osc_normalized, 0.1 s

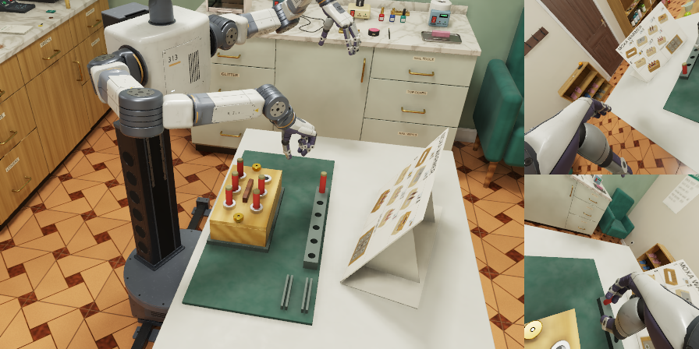R 534 23 1035, -1 0 -100, 30 95 0, 29, tips 15 25 124, 24 69 125, 7 69 125, -10 41 65, -22 40 59. L 403 424 1193, 0 0 -100, -100 0 0, 96, tips 15 12 123, 21 -106 124, 4 -106 125, -13 -107 122, -28 -104 102. Base. Camera 1189 -981 1810, -50 64 -58, 78 62 2

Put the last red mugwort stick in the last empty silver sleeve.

[0.099, 0.083, -0.041, 0.000, 0.000, 0.000, 0.40, 0.000, 0.000, 0.000, 0.000, 0.000, 0.000, 0.000, 0.000, 0.000, 0.000, 0.000, 0.000, 0.004, -0.006, 0.009, 0.000, 0.000, 0.000, 0.000, 0.000, 0.000, -1.00, 0.000, 0.000, 0.000, 0.000, 0.000, 0.000, 0.000, 0.000, 0.000, 0.000, 0.000, 0.000, 0.000, 0.000, 0.000, 0.000, 0.000, 0.000]
